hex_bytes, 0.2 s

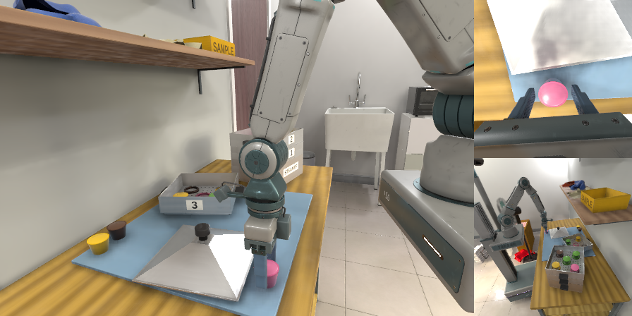R 42 341 428, 0 100 0, 34 0 94, 63. Camera 382, -1 27 96, 100 4 0

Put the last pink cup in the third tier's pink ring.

80A7FC8178008008006C9
